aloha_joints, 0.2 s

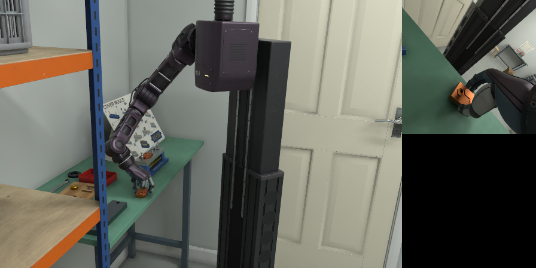R joints 27 36 -70 74 83 -74 -120, 283 -153 17, 0 0 -100, -84 55 0, 33, tips 13 17 104, 20 63 105, 5 62 106, -8 35 48, -18 35 43. Torso joints 870. Base. Camera 741 1111 663, -47 -83 -30, -88 48 4
[0.471, 0.626, -1.219, 1.293, 1.440, -1.288, -2.100, 0.41, 0.013, 0.017, 0.104, 0.020, 0.063, 0.105, 0.005, 0.062, 0.106, -0.008, 0.035, 0.048, -0.018, 0.035, 0.043, 0.870, 0.000, 0.000, 0.000]

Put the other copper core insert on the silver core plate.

[0.491, 0.685, -1.269, 1.376, 1.468, -1.225, -2.043, 0.23, 0.014, 0.034, 0.100, 0.019, 0.053, 0.103, 0.005, 0.053, 0.102, -0.008, 0.036, 0.047, -0.018, 0.035, 0.043, 0.871, 0.000, 0.000, 0.000]
